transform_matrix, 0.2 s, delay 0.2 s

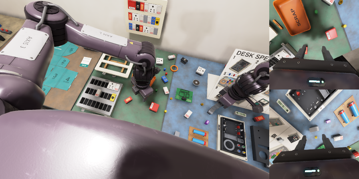R 465 -317 101, 0 0 -100, -80 60 0, 56. L 396 72 101, 0 0 -100, -62 -79 0, 56. Base. Camera 117 17 714, 44 14 -89, 30 -95 0
right matrix: -0.604 -0.797 0.002 0.465 -0.797 0.604 0.001 -0.317 -0.001 -0.001 -1.000 0.101; gripper: 0.056
left matrix: 0.786 -0.618 -0.002 0.396 -0.618 -0.786 0.002 0.072 -0.003 -0.001 -1.000 0.101; gripper: 0.056
base: 0.000 0.000 0.000

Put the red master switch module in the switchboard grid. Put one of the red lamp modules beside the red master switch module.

right matrix: -0.696 -0.718 0.000 0.475 -0.718 0.696 0.006 -0.419 -0.004 0.004 -1.000 0.101
left matrix: 0.939 -0.345 -0.005 0.386 -0.345 -0.939 0.004 0.011 -0.006 -0.002 -1.000 0.093
